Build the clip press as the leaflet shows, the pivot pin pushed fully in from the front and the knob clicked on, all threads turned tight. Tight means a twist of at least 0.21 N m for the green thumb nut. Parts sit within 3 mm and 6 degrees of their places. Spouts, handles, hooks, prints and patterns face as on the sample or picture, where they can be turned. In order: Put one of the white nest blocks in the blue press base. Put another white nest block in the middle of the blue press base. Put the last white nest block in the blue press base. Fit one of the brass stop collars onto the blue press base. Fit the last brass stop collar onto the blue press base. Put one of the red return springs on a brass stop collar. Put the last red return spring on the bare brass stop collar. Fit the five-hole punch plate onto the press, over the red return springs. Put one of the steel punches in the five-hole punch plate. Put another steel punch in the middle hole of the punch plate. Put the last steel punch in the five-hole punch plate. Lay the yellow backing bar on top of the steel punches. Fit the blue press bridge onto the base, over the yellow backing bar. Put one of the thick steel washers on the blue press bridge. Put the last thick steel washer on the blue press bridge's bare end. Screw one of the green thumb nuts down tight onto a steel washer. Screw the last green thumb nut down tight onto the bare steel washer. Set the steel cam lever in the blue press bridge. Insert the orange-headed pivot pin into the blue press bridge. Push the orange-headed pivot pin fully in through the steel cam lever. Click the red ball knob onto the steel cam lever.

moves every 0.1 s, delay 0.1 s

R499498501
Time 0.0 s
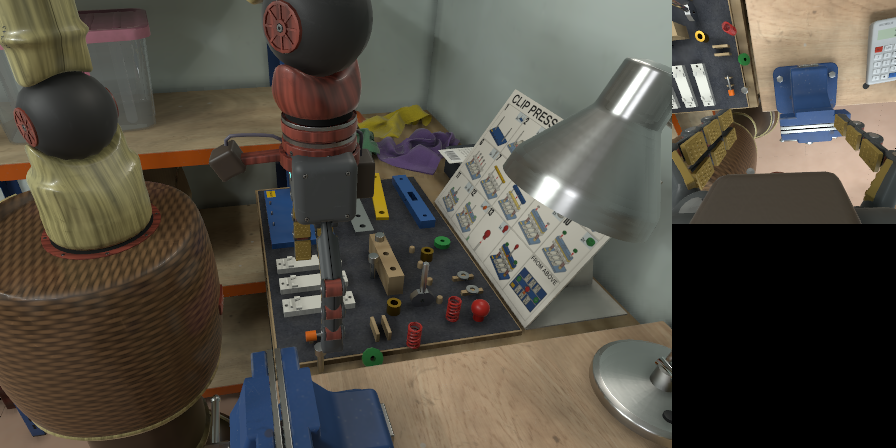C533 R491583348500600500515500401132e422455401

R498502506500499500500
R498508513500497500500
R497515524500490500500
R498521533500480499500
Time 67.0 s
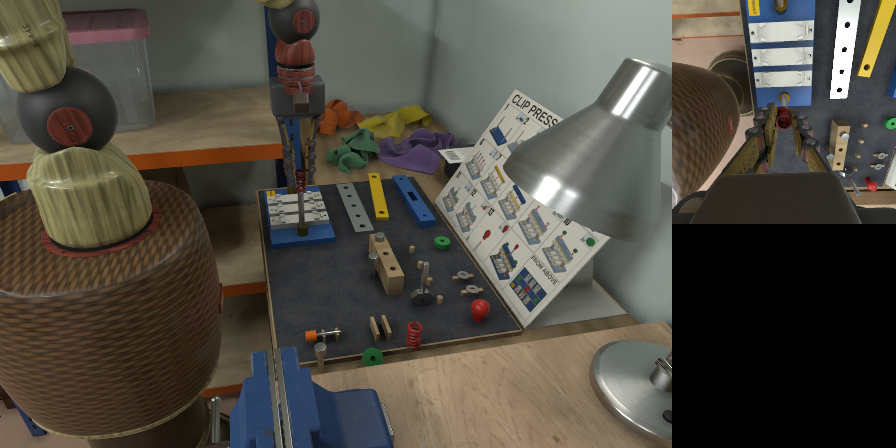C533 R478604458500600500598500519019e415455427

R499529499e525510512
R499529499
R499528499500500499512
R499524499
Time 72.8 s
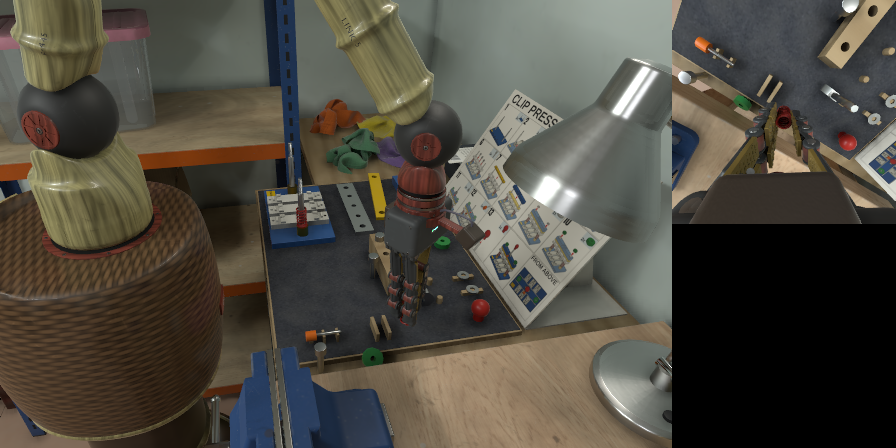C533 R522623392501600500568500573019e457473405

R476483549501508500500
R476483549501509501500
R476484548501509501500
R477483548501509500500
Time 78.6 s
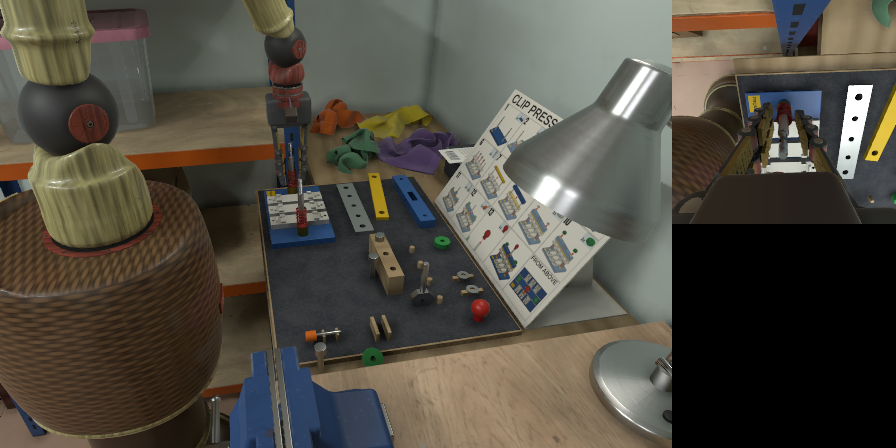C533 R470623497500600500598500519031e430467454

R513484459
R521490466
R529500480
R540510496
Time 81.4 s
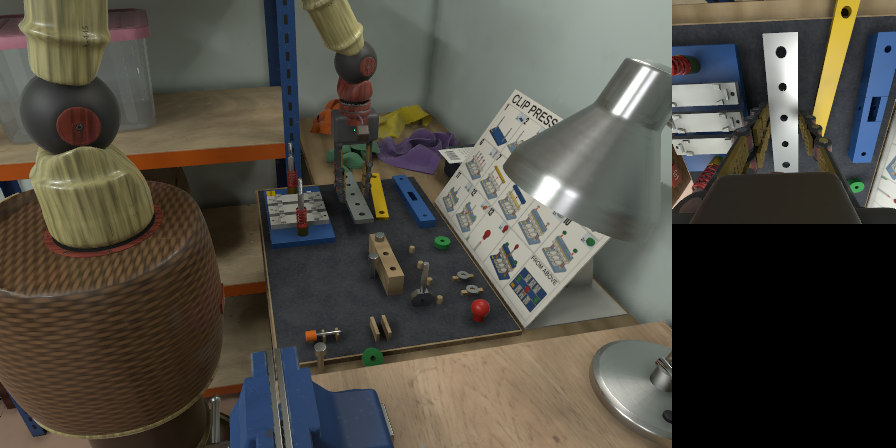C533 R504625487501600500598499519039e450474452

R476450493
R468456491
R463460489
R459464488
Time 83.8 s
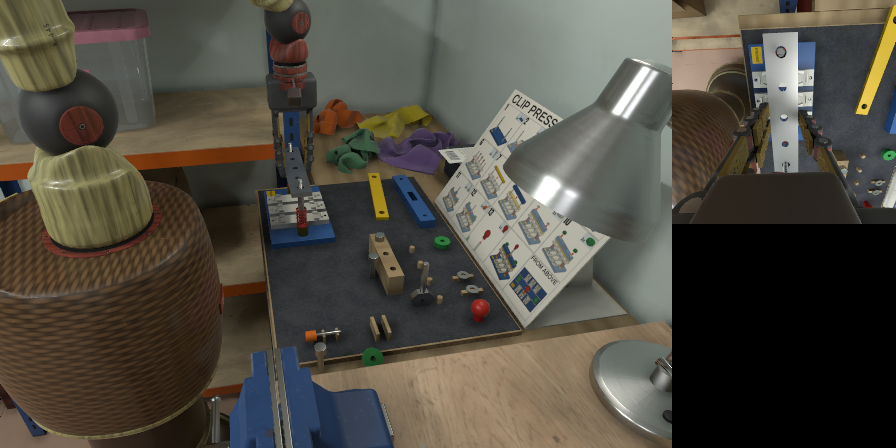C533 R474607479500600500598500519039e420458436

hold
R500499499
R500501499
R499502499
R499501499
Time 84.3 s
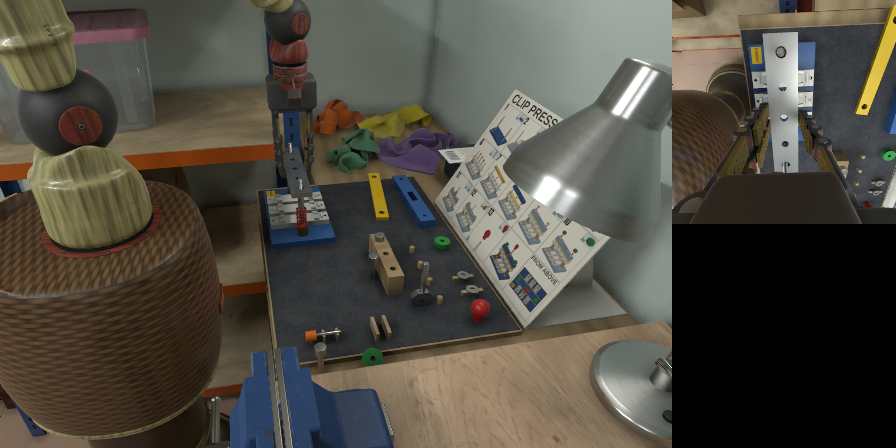C533 R474608479500600500598500519039e421458437

R499502499
R499502499
R499501499
hold
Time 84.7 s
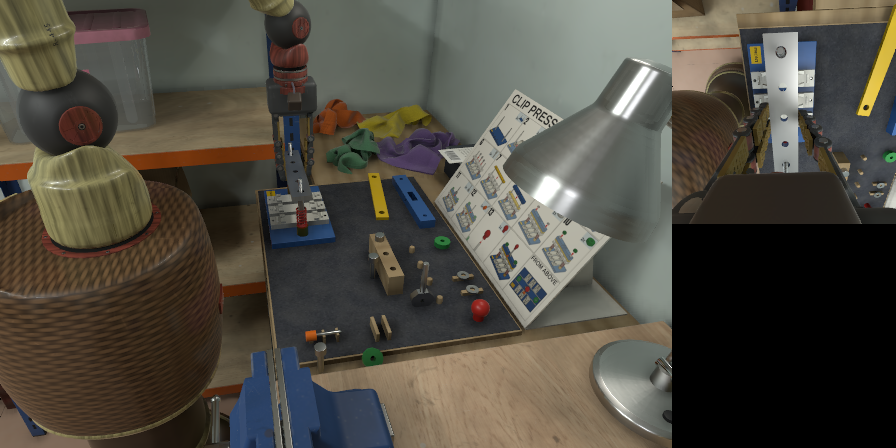C533 R474610479500600500598500519039e422459437

hold
hold
R499507499
R499515499500500500511
R499518499
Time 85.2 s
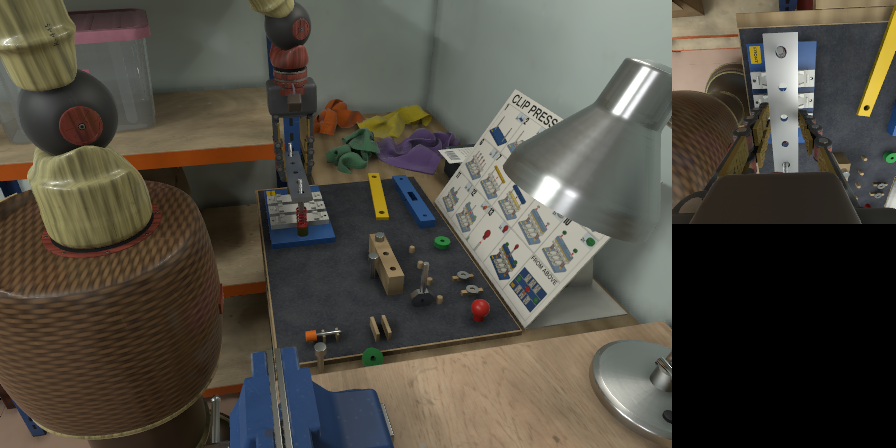C533 R474612479500600500598500519039e424460439

R500512499
R499505499
R499500499
hold
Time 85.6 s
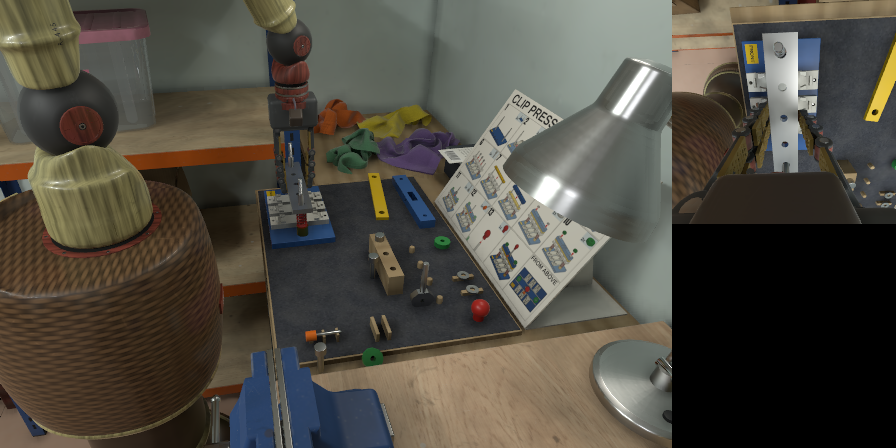C533 R474617479500600500598500519046e426462441

hold
hold
hold
R499488499
R499476498500500500481
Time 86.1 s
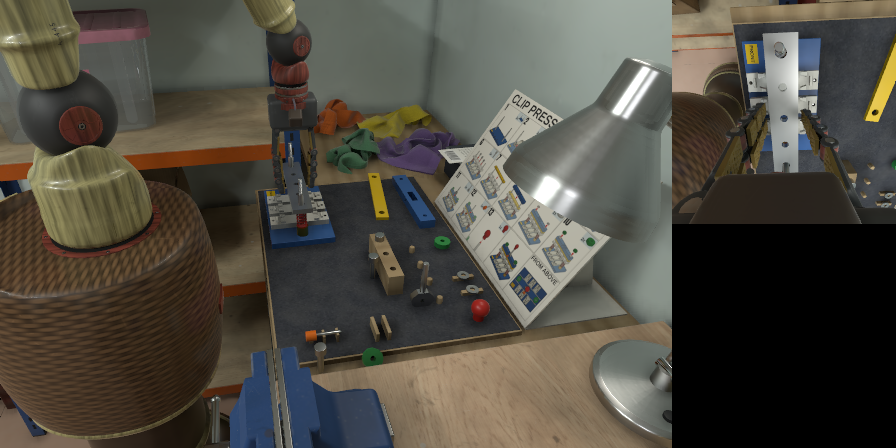C533 R474617479500600500598500519051e426462441

R502462494
R506456487
R514459477
R522470467
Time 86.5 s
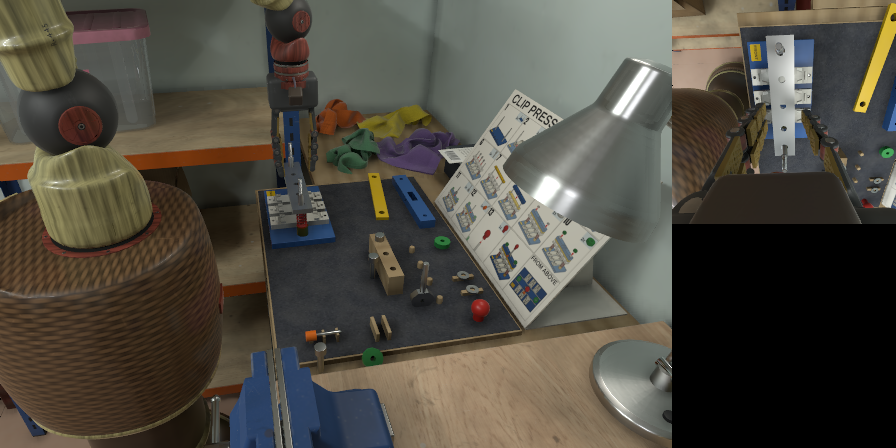C533 R475604477500600500598500519051e418457434

R529485460
R531498456
R531508455
R530514455
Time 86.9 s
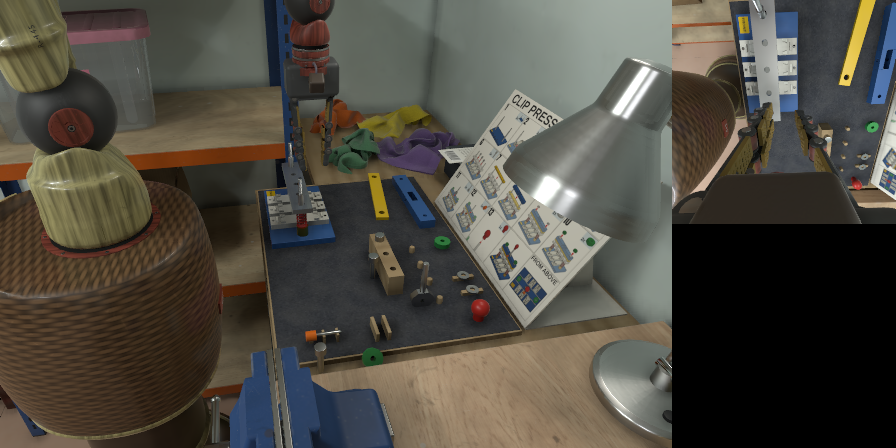C533 R487597460500600501598500519032e420456428

R529517455
R529518456
R529518456
R529520457
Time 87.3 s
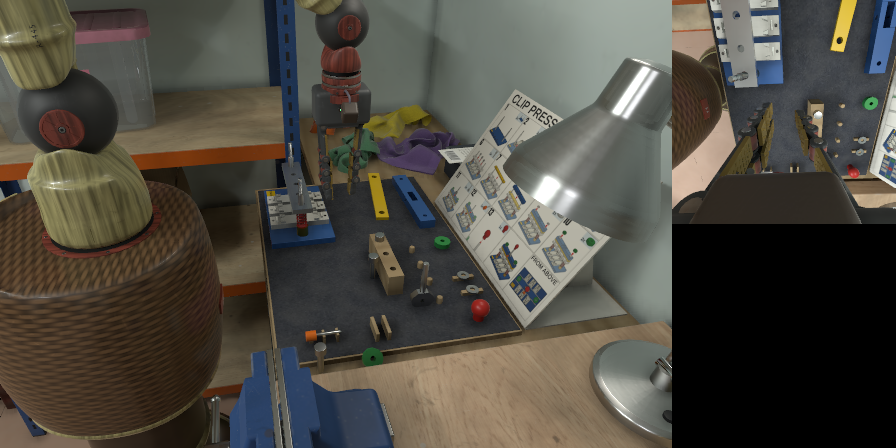C533 R498603445499600501598501519032e428458426

R527524460
R523527465
R515526476
R507521486
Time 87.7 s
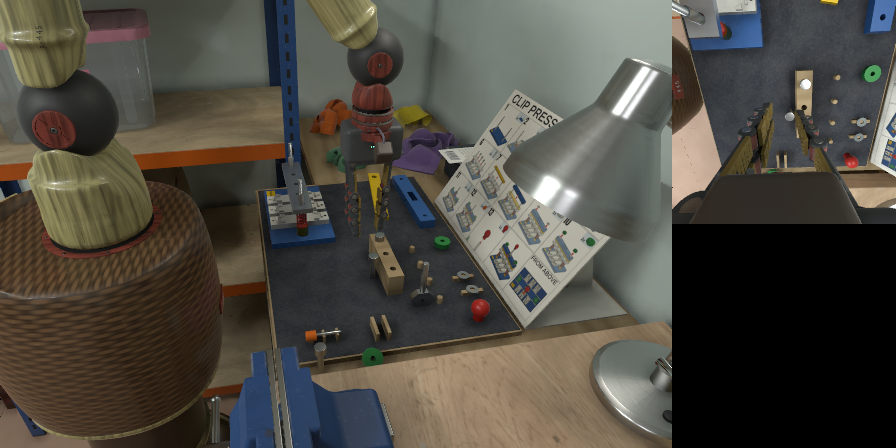C533 R509613430499600501598500519032e442463423

R502512495
hold
hold
R499499499
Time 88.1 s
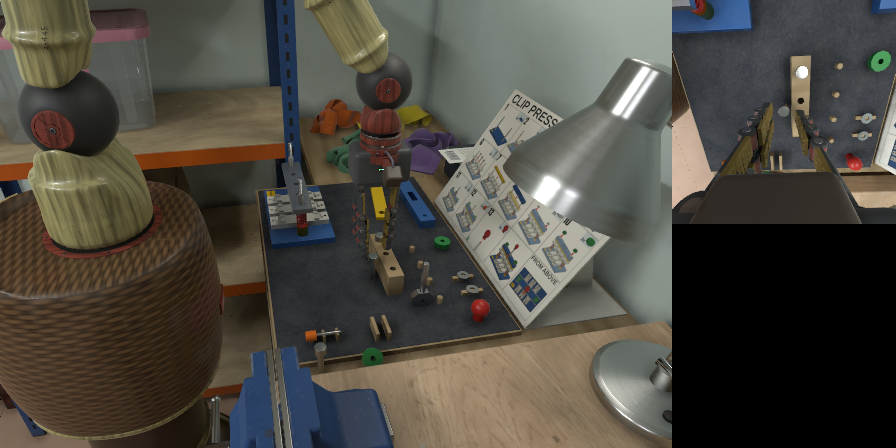C533 R512619426500600500598500519032e447467422

R499500499
R500507499
R499513499500500500477
R499515500
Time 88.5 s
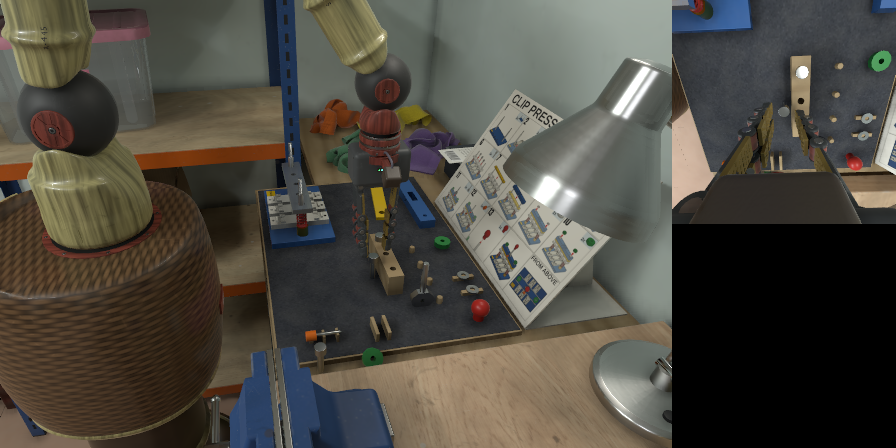C533 R512620426500600500598500519032e447467422

R500511500
R499505499
hold
hold
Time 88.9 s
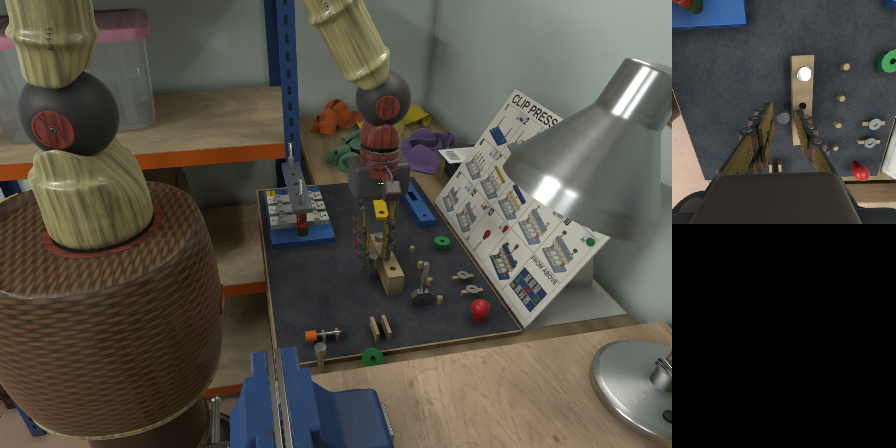C533 R512625426500600500598500519024e451470422

hold
hold
hold
R499490501
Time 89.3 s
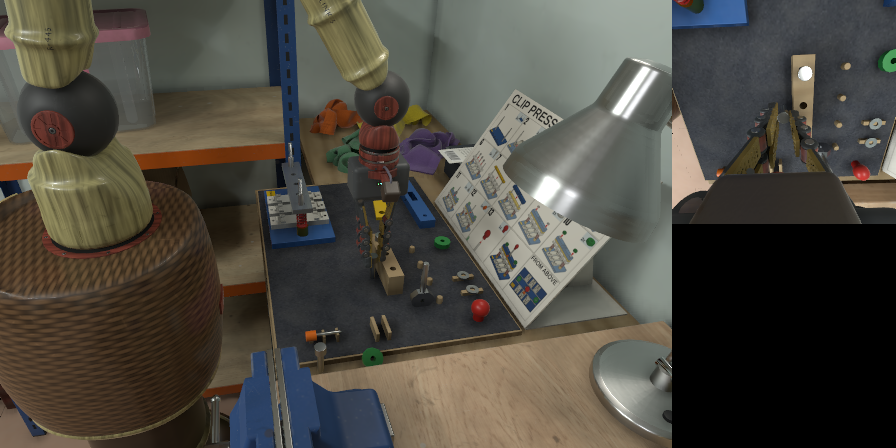C533 R512625426500600500598500519016e451470422

R496481504
R488473513
R478471522
R472471531
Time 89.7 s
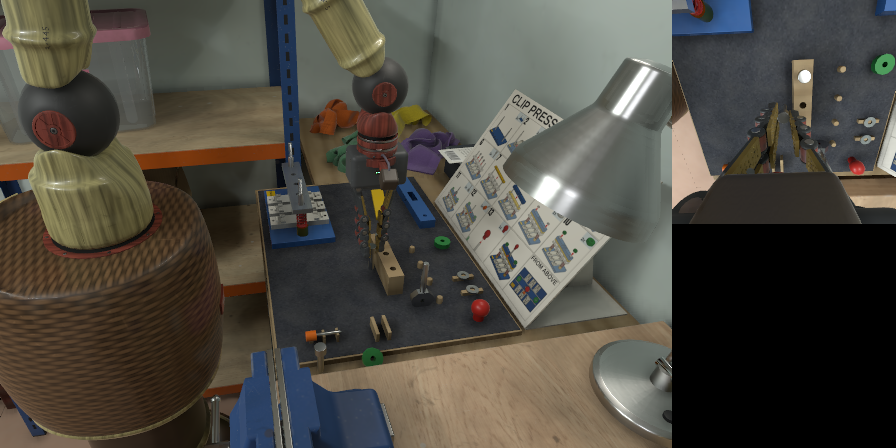C533 R510619428500600500598500519015e446466423

R469473535
R468475536
R468475536
R468475536
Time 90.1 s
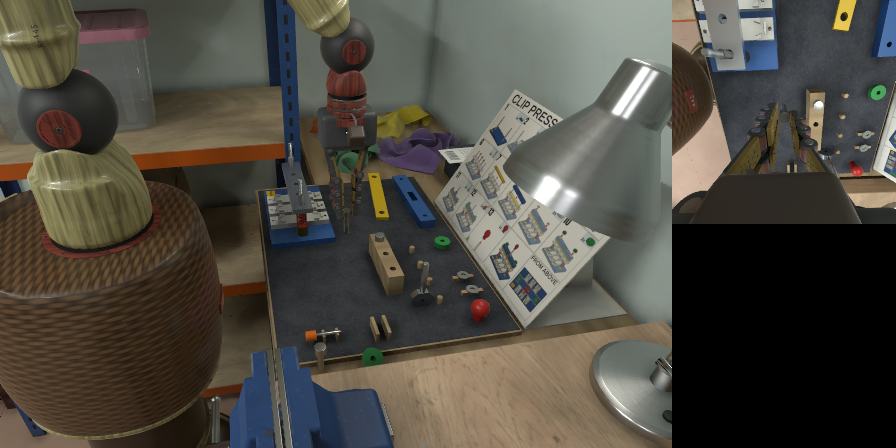C533 R498609442501600499598499519015e431459426

R468474536
R468475536
R468477535
R472487531
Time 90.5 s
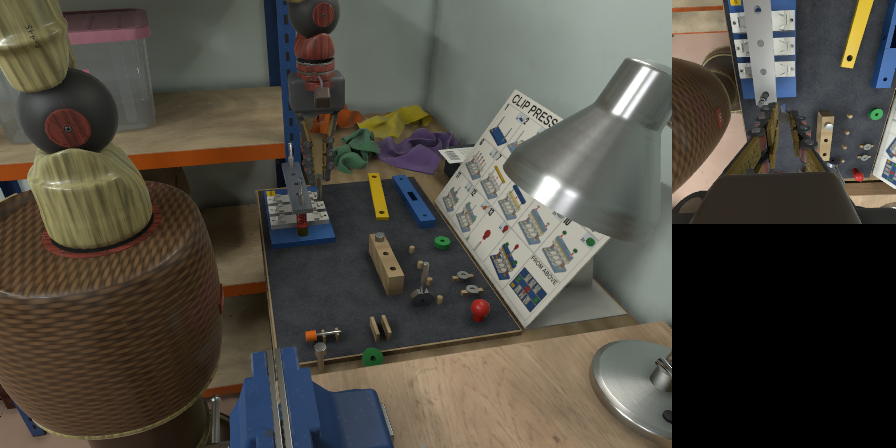C533 R485599457501600499598499519015e417455427

R478498524
R487509515
R494514506
R498510501
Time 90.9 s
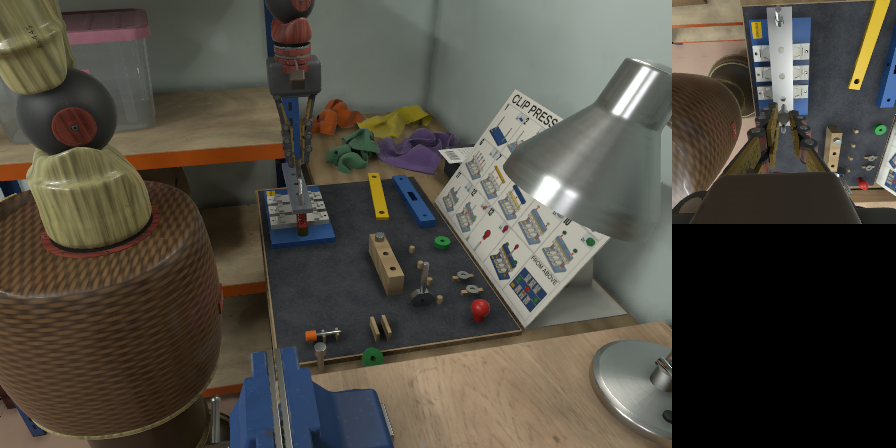C533 R476597467500600499598500519015e413454428

hold
hold
hold
R499499499
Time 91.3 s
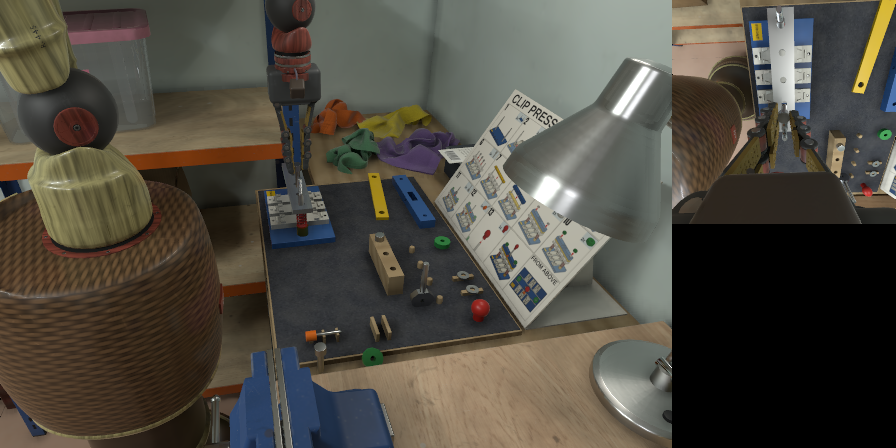C533 R476600468500600500598500519015e414455429

R500501500
R500503500
R499504499
R499504499500500500500
